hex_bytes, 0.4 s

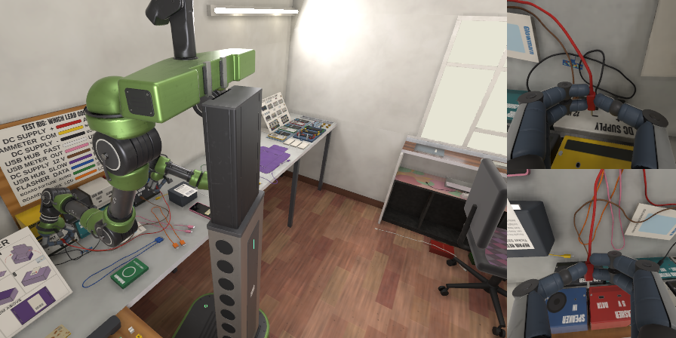R -475 798 1144, -28 95 10, -48 -5 -88, 4, tips 0 -14 128, 12 7 131, -12 7 131. L -788 868 844, 4 98 18, -65 16 -75, 5, tips 0 11 127, 12 -11 130, -12 -11 131. Base. Camera 1757, 1 50 86, 100 -2 0

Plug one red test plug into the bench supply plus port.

800800800800800800FFF8008008008008008008008008007909C396D8197FF801FFF800800800800800800800800800800800800
